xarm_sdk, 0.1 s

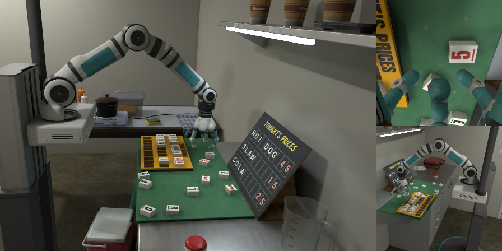R 664 133 73, 0 0 -100, 61 -79 0, 99, tips 0 -119 127, 112 -36 129, 19 26 147, 13 -17 93, -35 -12 147. Base. Camera 365 -1251 653, 15 93 -32, 99 -14 5
arm.set_servo_cartesian([664.0, 132.7, 73.0, -179.9, 0.3, 37.7])
arm.set_gripper_position(532)
arm.move_thumb(0.0, -118.6, 127.3)
arm.move_index(111.5, -36.2, 129.3)
arm.move_middle(19.2, 26.1, 146.8)
arm.move_ring(12.6, -17.1, 93.1)
arm.move_little(-34.9, -11.8, 146.8)
base.move(0.0, 0.0, 0.0)

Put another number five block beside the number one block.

arm.set_servo_cartesian([693.5, 142.5, 66.6, -180.2, -0.2, 37.9])
arm.set_gripper_position(533)
arm.move_thumb(0.0, -118.1, 127.3)
arm.move_index(111.7, -36.4, 129.7)
arm.move_middle(19.2, 26.6, 147.1)
arm.move_ring(12.7, -16.5, 93.4)
arm.move_little(-35.4, -11.7, 146.5)
base.move(-0.1, 0.0, 0.0)
